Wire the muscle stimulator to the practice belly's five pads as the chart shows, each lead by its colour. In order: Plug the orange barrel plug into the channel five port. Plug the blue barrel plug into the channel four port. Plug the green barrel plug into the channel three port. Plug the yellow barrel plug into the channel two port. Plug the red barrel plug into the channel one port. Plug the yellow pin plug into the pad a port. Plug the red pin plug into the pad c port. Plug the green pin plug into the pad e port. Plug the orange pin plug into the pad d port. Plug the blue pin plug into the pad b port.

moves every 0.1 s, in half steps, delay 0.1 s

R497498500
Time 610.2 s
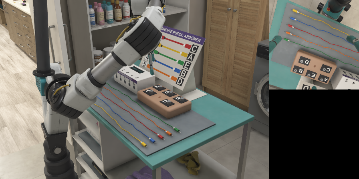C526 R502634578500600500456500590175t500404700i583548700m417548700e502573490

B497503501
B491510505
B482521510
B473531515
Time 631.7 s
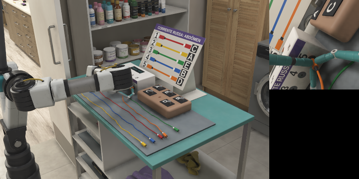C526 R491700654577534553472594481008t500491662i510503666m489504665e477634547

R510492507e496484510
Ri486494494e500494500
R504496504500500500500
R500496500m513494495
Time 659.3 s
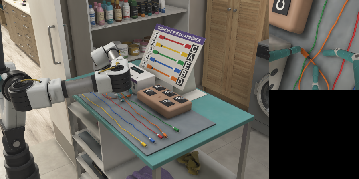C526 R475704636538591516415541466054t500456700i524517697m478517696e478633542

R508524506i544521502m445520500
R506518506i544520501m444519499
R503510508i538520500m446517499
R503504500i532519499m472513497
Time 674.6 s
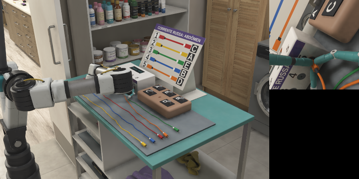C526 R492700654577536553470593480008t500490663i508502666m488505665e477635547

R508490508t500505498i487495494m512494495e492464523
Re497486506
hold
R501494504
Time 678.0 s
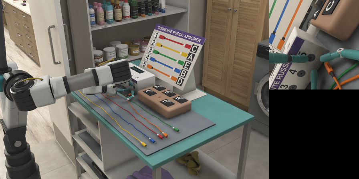C526 R490701653579532553474595482029t500479668i518510668m482511668e475629552

R480490489
R472482483
R466470480
R463460477
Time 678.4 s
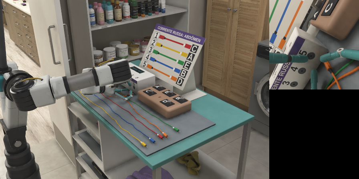C526 R486699651578532553474595482029t500479668i518510668m482511668e475628551

R466458480
R475468486
R483478492e499484496
hold
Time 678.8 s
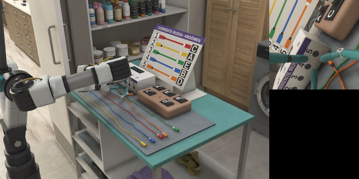C526 R482694648578532553474595482029t500479668i518510668m482511668e475626550

hold
hold
hold
R501502501496502504500t500504500i496498500m503498500
R506508503492502511500t500504498i495497498m505497498
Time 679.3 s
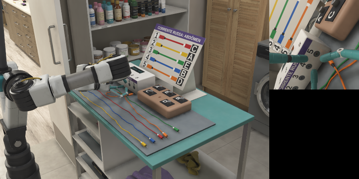C526 R482693648579532553474595482029t500479668i518510668m482511668e475624550

R511514506486504523500t500502500i498499500m502499500
R516520507482506533500t500503498i497498498m503498498
R518522510477506537500t500500501i500500501m500500501
R518524513476506538500e501490484
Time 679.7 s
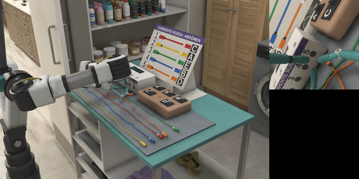C526 R484697648575546548461589476019t500484666i514508667m486508666e475623548

R520524511476506541500i501501501e500494489
R520522511477506540500e501498490
R516524510482506533500e503506494
R514528508487504524500
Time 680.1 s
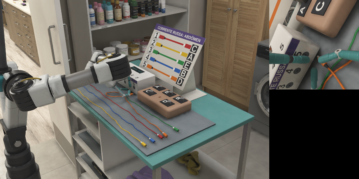C526 R487702649564567537442574466021t500483668i514508668m486508668e475622547

R507530507
R504530504
R501524501499500501500
R499516501
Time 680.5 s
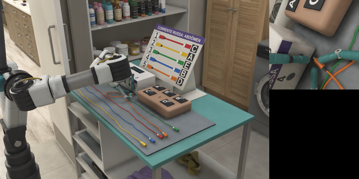C526 R488708650559573533436568464021t500483668i514508668m486508668e476625548

hold
hold
Ri500501500
hold
hold
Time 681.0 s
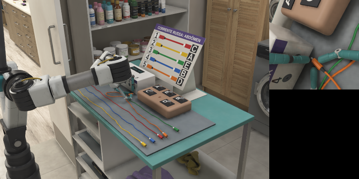C526 R488709650559574533436568464020t500483668i515508667m486507667e476626548

Rt500505500i496499501m504499501
hold
Ri495498500m504499500
Rt500503499i496499498m504498498
Rt500501500i498500500m502500500
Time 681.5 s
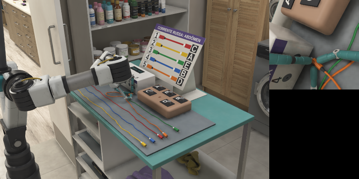C526 R488709650559574533436567464013t500488668i512506668m488506668e476626548

Ri498500500m502500500
R499500499500500500500i497501500
R499498499499500501500m503501499
R494496497497500503500
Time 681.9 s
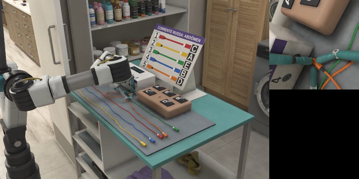C526 R488709650559574533436567464012t500489668i512505668m488505668e476626548

R490492496497500506500i497501499
R482490493497504506500m504501499
R472490489497508506500i496500499
R462494484496512507500i496500498m504500498
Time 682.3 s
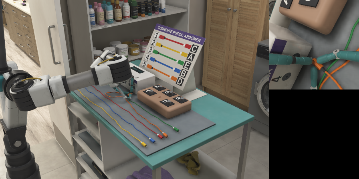C526 R487709649557576531433565463012t500489668i512506668m488507668e476625547

R453496482496516507500i495500498
R452498480496518507500m505499498e493494524
R449500480496518507500i495499498
R453500482497518506500m505499498
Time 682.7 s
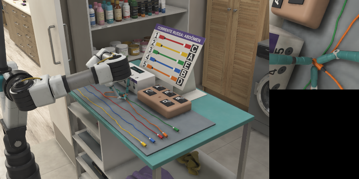C526 R480709645556579525428561468012t500489668i512506668m488507668e475625550

R460502483497516506500i494499497m506498497
R466504486499514504500
R476504490499510504500
R483504494
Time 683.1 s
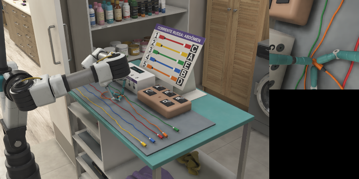C526 R473710642555581519423558474012t500489668i511506668m488506668e474624554

R489502497499504501500i493499497m507499497
R493500499
hold
Rm508500497
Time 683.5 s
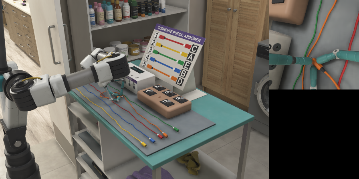C526 R472710642555582517422558475011t500489668i512506668m488505668e474625555

Ri492499497
Rt500497500i494501497m506502497
Rt500491500i500504497m500505497
Rt500491500i502505497m498507497
Ri503505497m497506497
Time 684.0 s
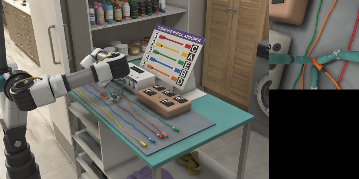C526 R472710641555582517422557475020t500481668i512509666m488510666e474625555

Ri504503500m496503500
Ri504500502m496499502
Ri504499503m496498503
hold
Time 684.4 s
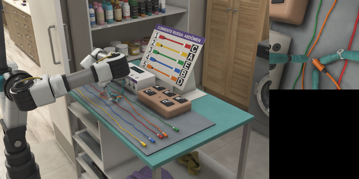C526 R472710641555582517422557475028t500479668i516511666m483511666e474625555

hold
R497498500500500503500
R494498500497502508500
R493498499496504516500
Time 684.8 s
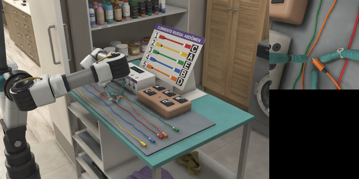C526 R472710641554582517421557475029t500479668i518511668m482510667e474625555

R490498499494506523500
R490502499494506523500
R490504499496504521500
R493508499497504514500
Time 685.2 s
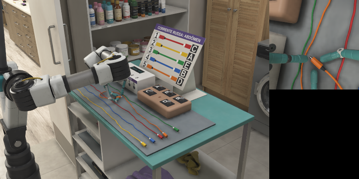C526 R470711641544589512414545476029t500479668i518510667m482510668e475627553

R494506500497502508500
hold
R497504500i500502501
R497504500m500502501
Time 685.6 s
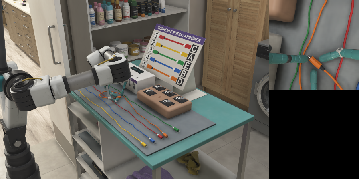C526 R469712641540591511412542477028t500479668i518509667m482509667e475628553

hold
Ri500503501
hold
R496502499t500505500i495500501m504499501
R492500494
R490500493t500505500i495499501
R493502496t500505499i495499500m505499500
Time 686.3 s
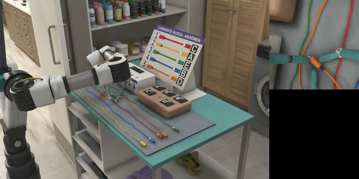C526 R469712640540591511412541477020t500483668i515507667m484508667e475628552

Rt500500499i495498500m505499500
R496504499t500499500i499500500m505498500
Ri500501500m504498500
Rt500502499i498500499m501500499
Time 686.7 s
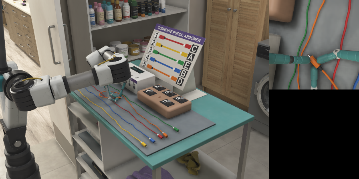C526 R469712640540591511412542477015t500484667i512506667m489506667e475628552

R497502500t500505498i494498498m504498498
Rt500507496i491497496m506497496
Rm507497496
Rt500507497
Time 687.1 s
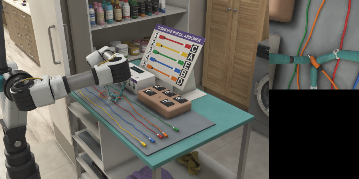C526 R469712640540591511412542477014t500484667i512506667m490505667e475628552

R496498501
R496494501
R496484501
R496474501
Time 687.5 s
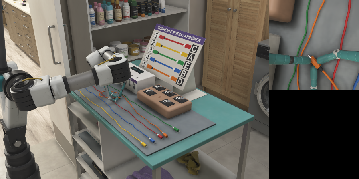C526 R469712640540591511412542477013t500486666i512506667m490505666e475628552

R497468500
R497470500
R497478500
Re499490499
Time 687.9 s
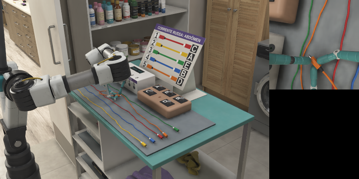C526 R468708640540591511412542477012t500486666i511507667m490505666e475626552

R499494501
hold
hold
hold
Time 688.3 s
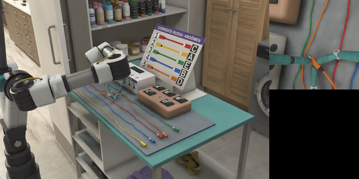C526 R469707640540591511412542477012t500486666i511507667m490505666e474624552

R497500500
R497506500
R497512500
R497518500
R497518500
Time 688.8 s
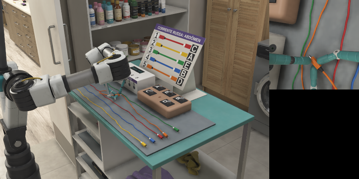C526 R469708640540591511412542477012t500486666i511507667m490505666e475625552

R497514500
hold
hold
hold
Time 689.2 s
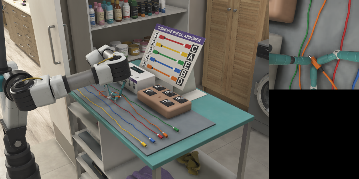C526 R469710640540591511412542477012t500486666i511507667m490505666e475626552

hold
Rt500503499i496497499m504499499
Rt500500501i499500500m501500500
Rt500499500i501500500m499500500
Rt500498499i501501499m498501499
Rt500497499i502501499
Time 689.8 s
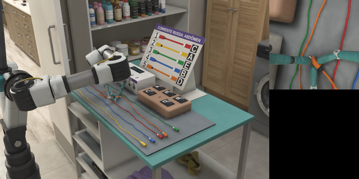C526 R469710640540591511412542477014t500486667i512507667m489505667e475626552

Rt500497500i502502500m498502500
Rt500495501i505503501m494504501
hold
Rm496503501
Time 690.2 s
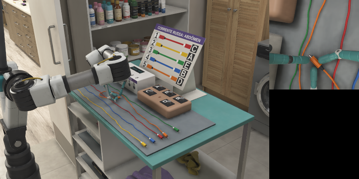C526 R469710640540591511412542477024t500481667i516510667m484508667e475626552

hold
Ri501500500
Rt500500501
R496498499
R494494497
R493488493
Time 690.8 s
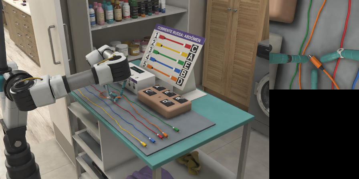C526 R469710640540591511412542477028t500479668i518511668m482510667e475626552

R492480489
R490476484
R489476483
R490478484
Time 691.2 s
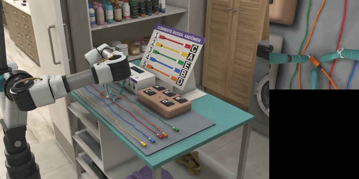C526 R468708638540591511412542477028t500479668i518511668m482510667e475625551

R494484489
R496490493
hold
hold
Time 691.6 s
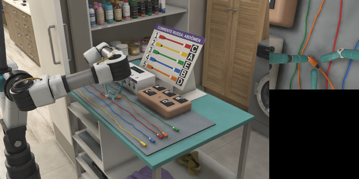C526 R467705636540591511412542477028t500479668i518511668m482510667e475623549

hold
R497502508500508500500
R499508516499514499500
R500518520499520499500
R501524521500520497500
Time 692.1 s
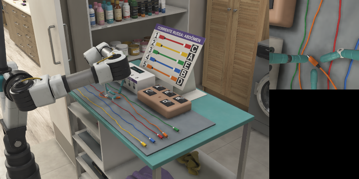C526 R467706637541591509411542481028t500479668i518511668m482510667e475624551

R500526514
R500524508
R497520503500502500500
R499514501
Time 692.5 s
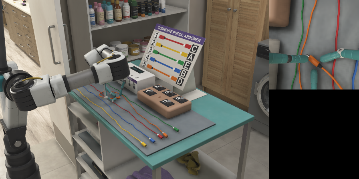C526 R468711639542590506410543487028t500479668i518511668m482510667e474627556

hold
hold
Rm499501501
Rm499502501
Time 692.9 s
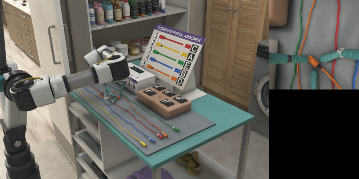C526 R467712639542591506410542487028t500479668i518510667m482509667e474627556

hold
Ri500501502
Rt500505500i496499501m504499501
hold
Rt500505500i496498501m504498501
Rt500500499i496498500m504498500
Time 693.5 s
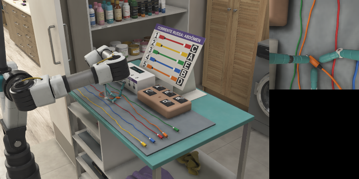C526 R468712639542591506410542488021t500483668i516509667m486508667e474627556

Ri496498500m504498500
Rt500499500i496498500m504498500
Ri496498500m504498500
Ri496499500m504498500
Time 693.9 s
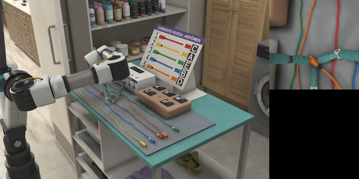C526 R467712639542591506410542487017t500482667i513507667m489506667e474627556

Ri499501500m501500500
Rt500503498i496499498m503499498
Rt500506497i493497496m506497496
Rt500507497i491496496m508496496
R497498500m507496496
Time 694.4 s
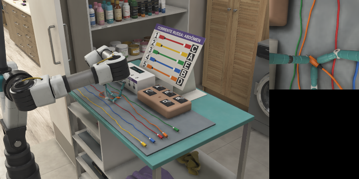C526 R468712639542591506410542487015t500483666i513506666m491505667e474627556

R497492500
R497484500t500506497
R499472501
R497468500t500504499i494498498m505498498
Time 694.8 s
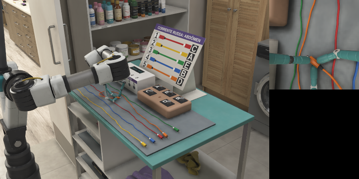C526 R468711639542591505410542487013t500484666i512506667m491505667e474627556

R497470500
R497480500
R497488500
hold
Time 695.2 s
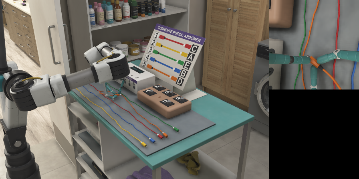C526 R468707639542591506410542487013t500485667i512507667m491505667e474625555

hold
hold
R499494501501498499500t500504497i493496496m507497496
R499488501501494496500t500506496i491495495m509496495
R503474503504488487500m509495495
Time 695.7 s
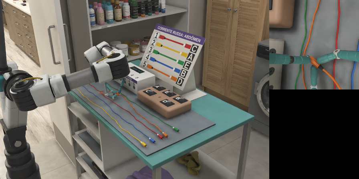C526 R468706639542590506411543487013t500485667i512506667m491505667e474624555

R508464506507480482500e499468482
R520462514510474476500e499468479
R531466520510470473500
R542476525511468472500m509496495
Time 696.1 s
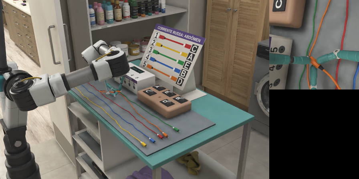C526 R470702640549586513416551481013t500485666i512506667m491504667e473620553

R548484528510468470500
R550496530511468472500
R547506527511468472500
R541520524510470473500
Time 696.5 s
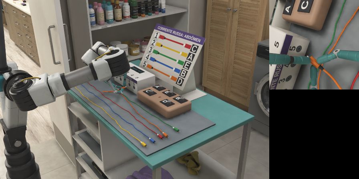C526 R479698647559575530432566469013t500485666i512506667m491504667e475619548

R535530521510474476500
R528528520507482482500
R521524516506488489500
R514512511
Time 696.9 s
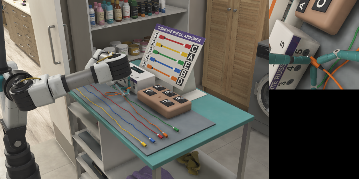C526 R486702651563566542445575464013t500485666i512506667m491504667e476623545

R507506507
hold
hold
hold
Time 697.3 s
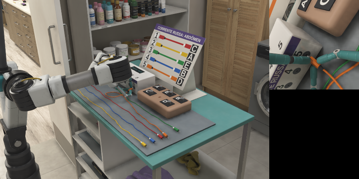C526 R488703652563564544447577464013t500485666i512506667m491504667e476624545

hold
R500500503
R501502504499502499500
R503502506e499498507
R503502506m510497495
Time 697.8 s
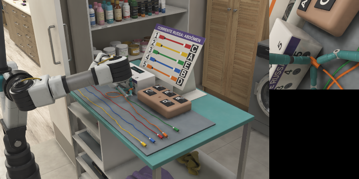C526 R488704652563564543447577464013t500485666i512506667m491504667e476624545

R504498504
R504498504
R504498504
hold
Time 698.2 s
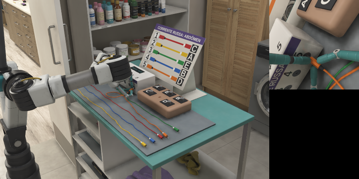C526 R489704653564564543447577464012t500486665i512506667m491505667e476623547

Rt500503499i490496495m509496494
hold
Rt500503500i488496494m511495493
Rt500504499i487495493m512495492
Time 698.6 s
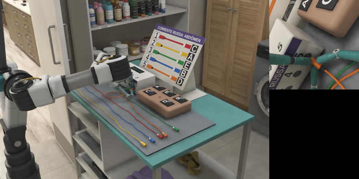C526 R489704653564564543447577464011t500487664i512505667m491505667e476624547

R500498500t500505498i486495492m513494491
R499498499
R499496499
Rt500505499
